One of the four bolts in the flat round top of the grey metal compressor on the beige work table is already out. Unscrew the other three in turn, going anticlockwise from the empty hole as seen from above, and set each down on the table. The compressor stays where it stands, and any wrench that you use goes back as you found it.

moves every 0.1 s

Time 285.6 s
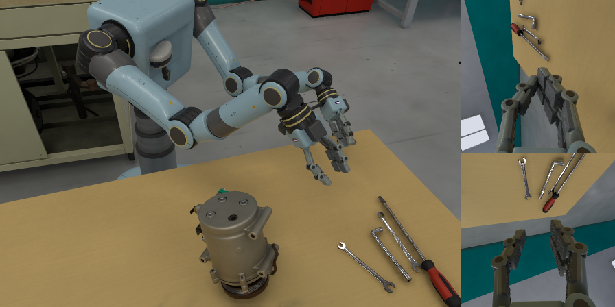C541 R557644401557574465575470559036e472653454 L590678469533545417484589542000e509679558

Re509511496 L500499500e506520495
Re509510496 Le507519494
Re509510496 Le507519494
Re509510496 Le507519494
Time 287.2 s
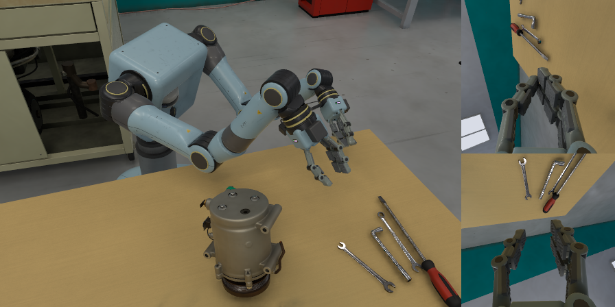C541 R557645401557574465575470558036e486668446 L590678469533545417484589542000e521706547

Re506504498 Le507510495
R500500500e505504498 L499500500e506509496
Re504503499 Le505508497
Re504503499 Le505507497
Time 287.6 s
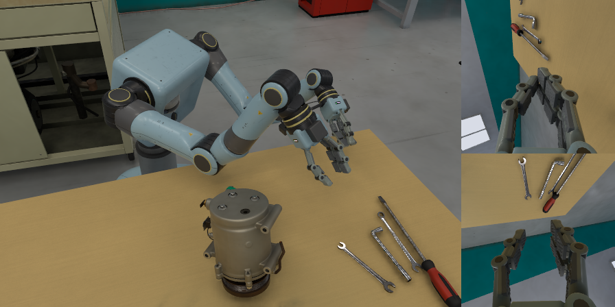C541 R557645401557574465575470558036e488669445 L590677469533544417484590541000e524710545

R500500501 L500501500
Re503503499 Le503505498
hold
Re502503499 L499501501e503505499
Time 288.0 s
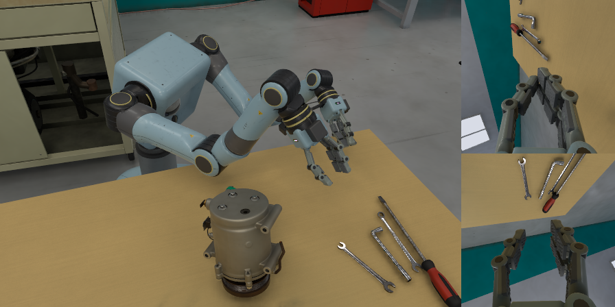C541 R557645401557574465575470558036e489670445 L590678469533545417484589542000e525711544

hold
hold
hold
hold
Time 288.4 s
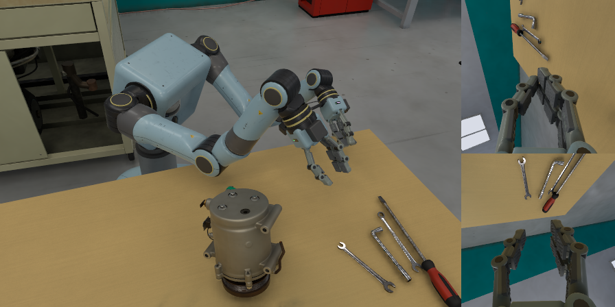C541 R557645401557574465575470559036e489670445 L590678469533544417484590541000e526712543

R500501500
hold
hold
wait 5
R501502499500500501503 L501499498499500500540
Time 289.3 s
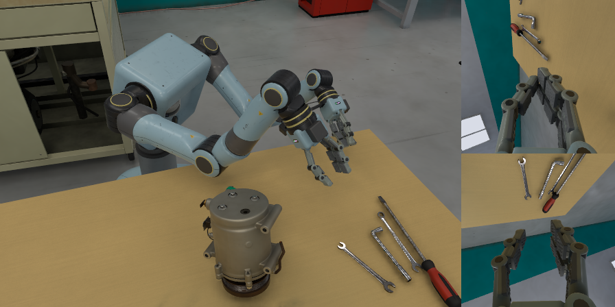C541 R557645401557574465575470559036e489670445 L590678469533545417484589542000e526712543

R508517495502499505503 L508498484498501499540
R517534491504498509503 L516496469497502499540
R521547490505498512500 L520496461497503499539
R518549492505498512500 L520496462496502499500
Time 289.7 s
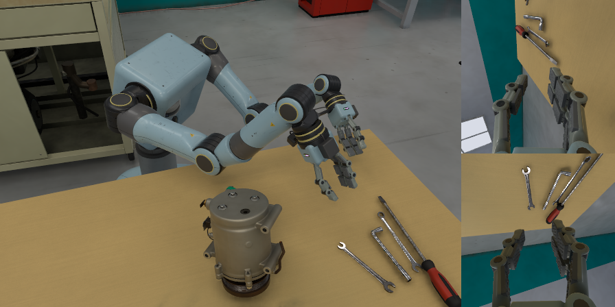C541 R563656398549582470577475559039e489669445 L595677458531542415485591539038e528706542

R514549495505498512500 L518496465496501498500
R510551496505498512500 L517498466496500498500
R507552498505497512500 L516500469496500498500
R504548501505497511500 L515501471496499499500
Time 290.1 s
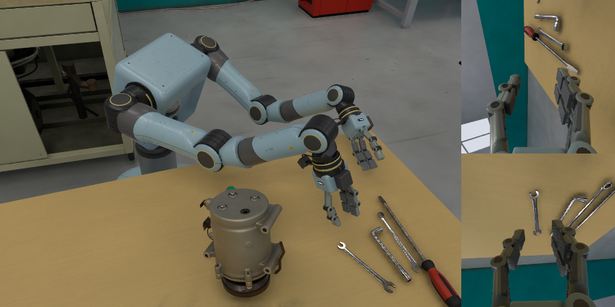C541 R568677396536591477579484559039e490666446 L602677445531537412488593535050e532695539

R502531502 L515502474497498499500
L514503477497498499500
R500500500500500500500 L513504481498497499500
L512505484498496499500
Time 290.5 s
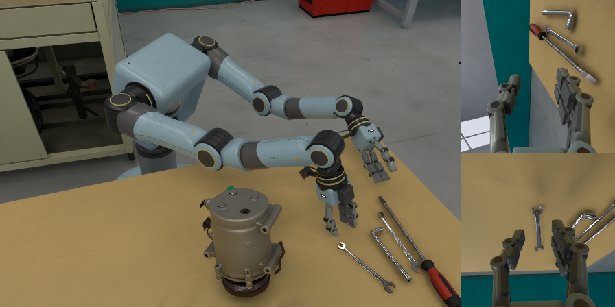C541 R568685396531593481579487560039e490665446 L608678435533534412488594531050e534684537

L507504490
L503502497
hold
hold
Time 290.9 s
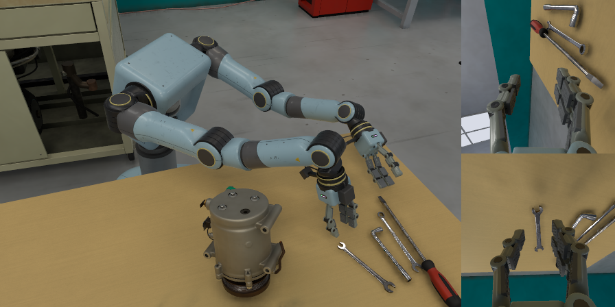C541 R569685396530593481579487560039e490665446 L610679432535532412488595530050e534680537

hold
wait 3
L499498501
hold
hold
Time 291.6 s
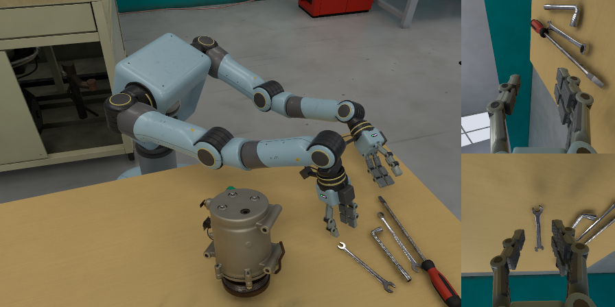C541 R568685396530593481579487560039e490665446 L610679433536532412487595530050e534680537

hold
R499500500 L500501500
R500507500e502509499 L500508500e501508499
R501517500e504522497 L501517500e502522498
R501525500501500501500e506533496 L501525499e502533496
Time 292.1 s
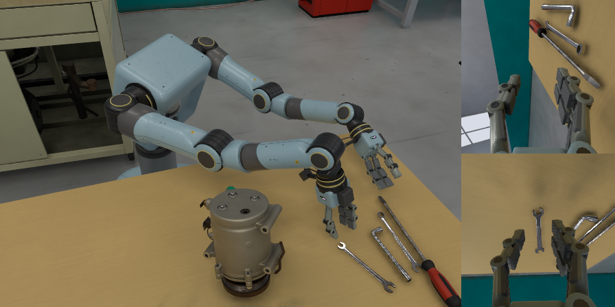C541 R568688396530593481579487560039e490669446 L610682433536532412488595530050e535684536

R500521500e507535496 L500521499e503536495
R498508501500500499500e505525497 L498508500e502527496
R498497501 L497496502
hold
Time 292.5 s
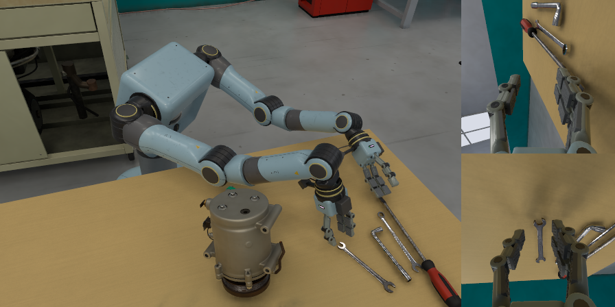C541 R569694396531593481579486560039e492679445 L610688432536533412487595530050e535695535

hold
hold
hold
R506504496499500500494 L503503494499500499500
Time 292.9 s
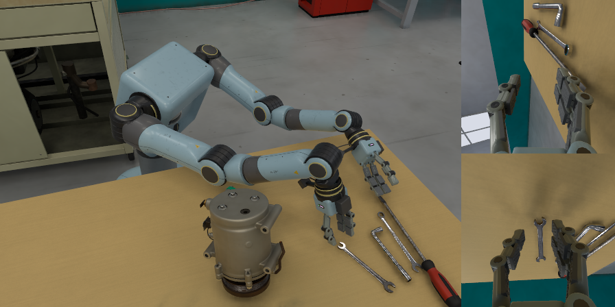C541 R568693396530593481579486560039e492679445 L610687433536533412487595530050e535694535

R512509493 L506507489498500499500
R513513492 L507511488498500498500
R509512494 L505511492498500498500
R505510497 L502509496
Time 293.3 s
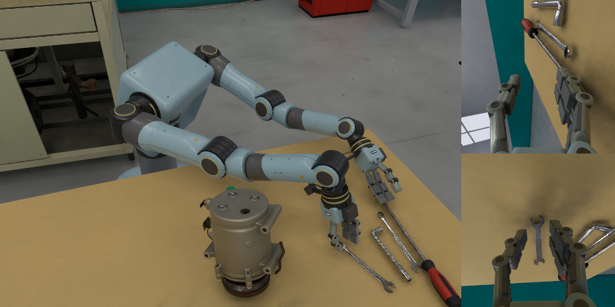C541 R573698393530593481579487560033e492671445 L612691428536529411490596528050e536688535

R502510498 L501508499
R501509500 L500508501
R500507500500500500480 L500507501
R500506501 L500505500
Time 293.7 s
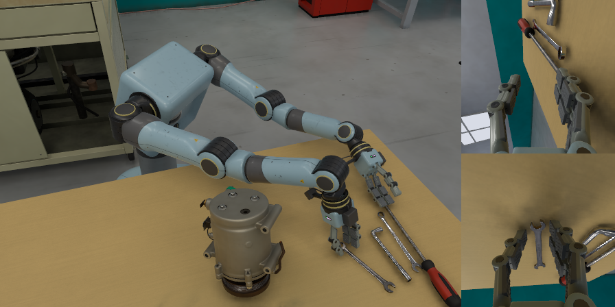C541 R573700393530593480579487560032e492673445 L613694428536529411490596527050e536689535

L500505500
R501505501
L500504499
hold
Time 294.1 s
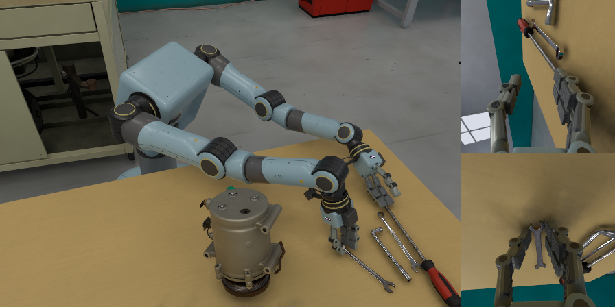C541 R573701393530593480579487560020e492673445 L613695428536529411490596527048e536689535

hold
R501505501
L499501499
hold
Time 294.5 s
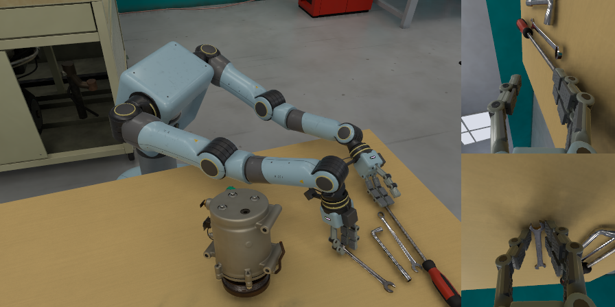C541 R573701393530593480579487560020e492673445 L613695428536529411490596527048e536689535

R501503502 L499501501
R499501503 L499502503
R497500505501500502500 L499502505501501501500
R495500507502499503500 L498501508502502501500
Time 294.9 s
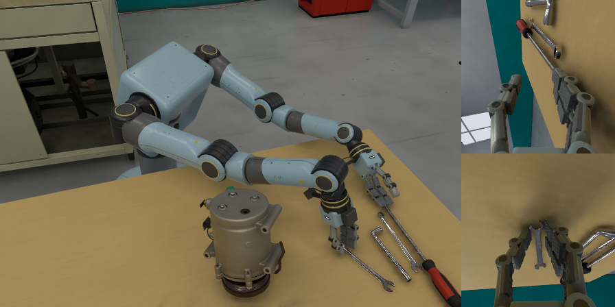C541 R573701393530593480579487560020e492674445 L613695429536529411490596527047e536692535

R493500510503499505500 L497500512502503501500
R491500513504499506500 L497500515503503501500
R489501515504500507500 L497501517503503501500
R488501516504500508500 L496500518504504501500
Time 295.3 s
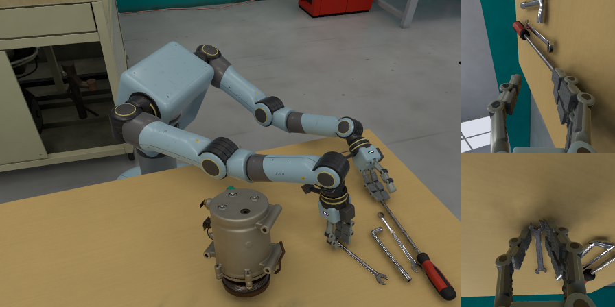C541 R570701397524596485579490561020e493674446 L612695434533532411490595531047e536698537

R487501516505499509500 L495501519504505502500
R486501517506499509500 L495500520504505502500
R486501518505499509500 L495501521503504501500
R487501517505500508500 L495501520503504501500
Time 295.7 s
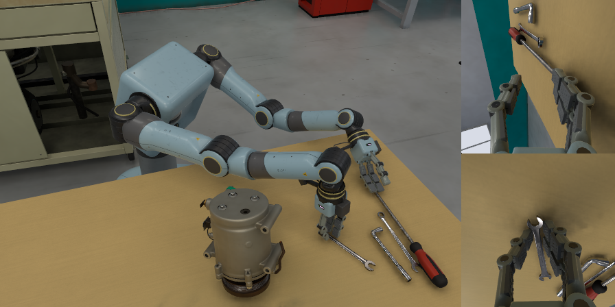C541 R565701404513599492579495561015e494673447 L610696441527538411490593536047e537703540

R488501516505500508500 L496501518503504501500
R489502513504500507500 L497500515503504501500
R492503510503500506500 L497500511503503501500
R496503504
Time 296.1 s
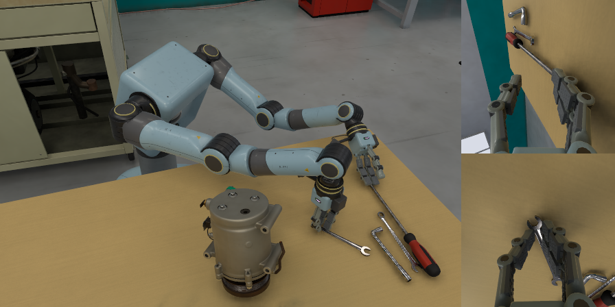C541 R561701410502600498579499561012e494672449 L608696449521542412491591541047e538705543

hold
hold
R500500500500500500519 L500501502
R500497500 L499502505
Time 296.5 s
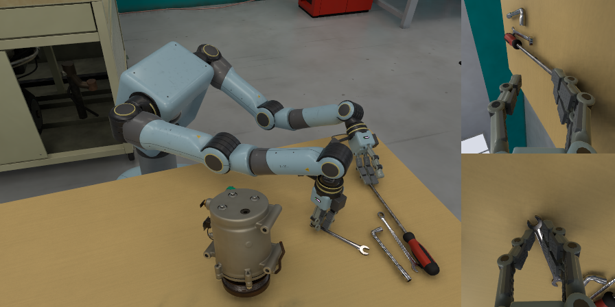C541 R560701410502600498579500561014e494672449 L608696449521542412491591541047e539706543

R500494500 L499503510
R500492499500499499500 L498502515501501500500
R503491497498492497500 L497501520
R506492495495485495500 L496500525501501500500
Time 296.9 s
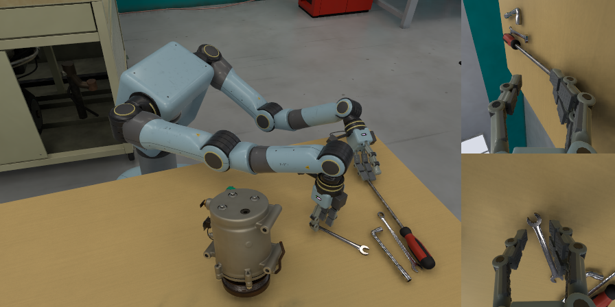C541 R561699410503600498577499564032e494670449 L607696454520543412491590542046e538710545

R508495495494481493500 L494501529
R508499495494481493500 L494500531502501500500
R505500497496487495500 L494501534502501501500
L494500536502501501500
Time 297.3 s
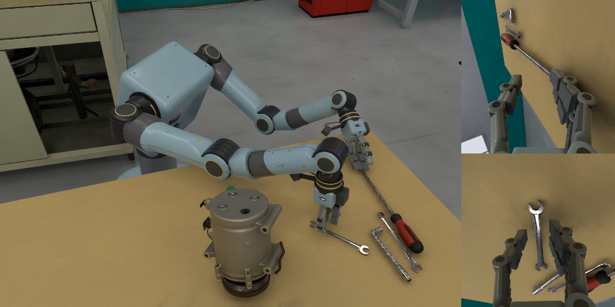C541 R564698408513599492560499580032e495677448 L605697466519545413491589544046e539717551

L494501537502501501500
R500500500 L494500536502501500500
L493500536502501500500
L493500537502501501500
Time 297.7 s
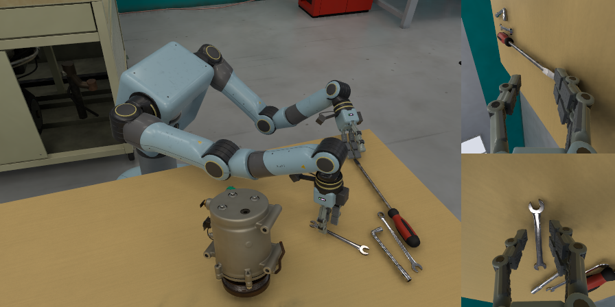C541 R564698408513599492559499581032e495677448 L603697479519547414491588546048e540723559

L494500536502502501500
L495501534502502501500
L495501531502501500500
L495501527502501500500
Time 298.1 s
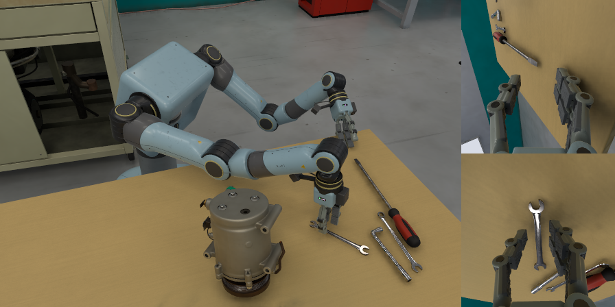C541 R564698408513599492559499581032e495677448 L601697494517549414491587548049e542727569

L496501521
L497500516
L498500509501500501500
hold
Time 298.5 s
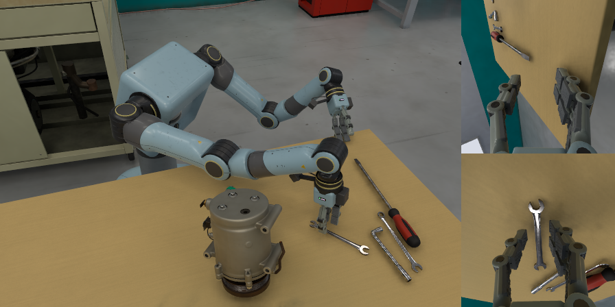C541 R564698408513599492559499581032e495677448 L599697501516550415491587549049e544728575

hold
R499503500501499501500 L500494501500500500484
R499507500501499503500 L502490499501501498500
R499508500502499503500 L514489490505504492500
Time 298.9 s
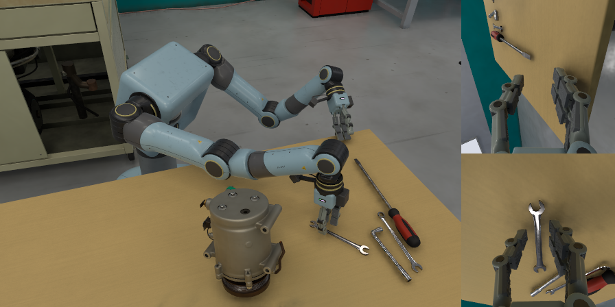C541 R564699408512599492559499581032e495676448 L600696501516550415491586550041e545726574

R500507500502499503500 L525495480509507485500
R500507499 L530499473513510481500
R499505500500500501468 L527501470515513479500
R499503501 L521500469517515478500
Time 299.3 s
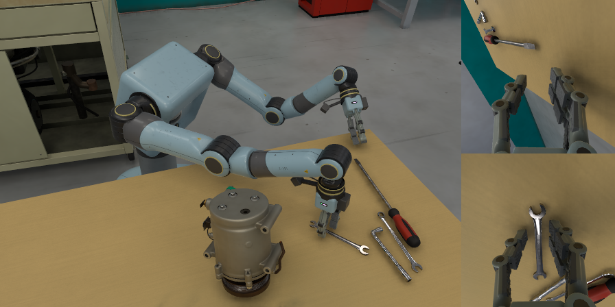C541 R564701408509599494558499581030e494674448 L610694492518559422518576562034e548714563

L515501469519517477500
R499502499 L508501471520519478500
L503501472520520479500
L499501475520521480500
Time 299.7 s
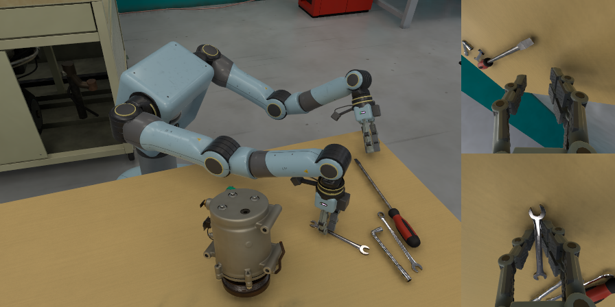C541 R564702408509599494558499581010e494674448 L615695480519573434554549569034e548699552

L495501477521522481500
L491500481521523482500
L489500484521524483500
L488500487521524484500
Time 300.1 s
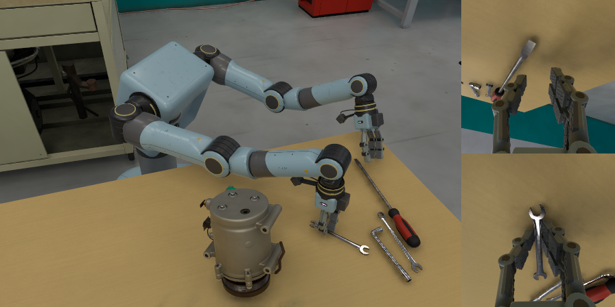C541 R564702408509599494558499581010e494674448 L612696472520585451582513556034e545685543

L486499489521525485500
L485498491522525487500
L485498494521523488500
L490498497513515492500
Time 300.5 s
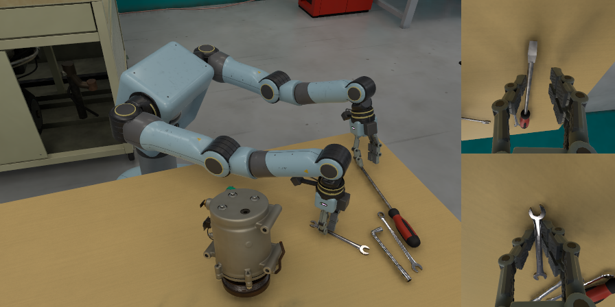C541 R564702408509599494558499581010e494674448 L606696468523593470596484525034e539671537

L496499499505506497500
L500500501
hold
hold
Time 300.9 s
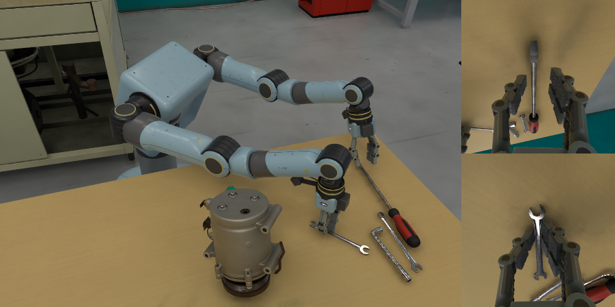C541 R564702408509599494558499581010e494674448 L605696468524593473596481519034e538670536

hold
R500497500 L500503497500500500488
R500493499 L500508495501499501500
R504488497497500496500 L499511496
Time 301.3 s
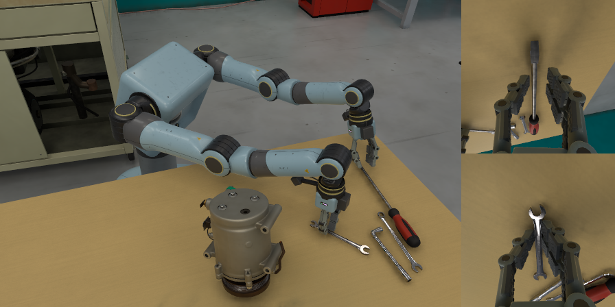C541 R564701408508599494558500581010e494673449 L606698467523594474596481519022e538667536

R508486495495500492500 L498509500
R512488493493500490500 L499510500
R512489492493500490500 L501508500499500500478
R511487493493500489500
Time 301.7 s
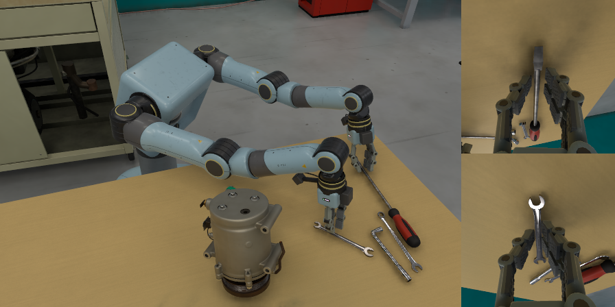C541 R568696405520597486558500581007e495677449 L605701467523594474596482520016e538671536

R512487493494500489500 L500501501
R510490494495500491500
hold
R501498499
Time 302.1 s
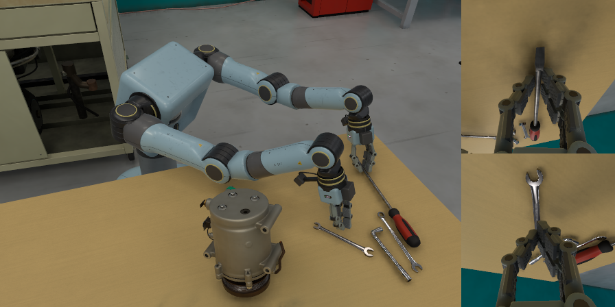C541 R571692403531593480558498581000e495681449 L605702467523594473596482519010e538672536

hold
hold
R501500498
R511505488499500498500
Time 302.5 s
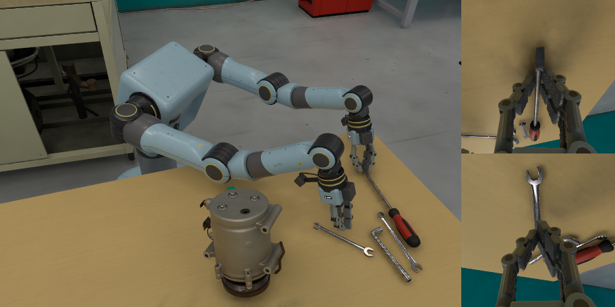C541 R572692402531593480558498581000e494680449 L605702467523594473596482519010e538672536

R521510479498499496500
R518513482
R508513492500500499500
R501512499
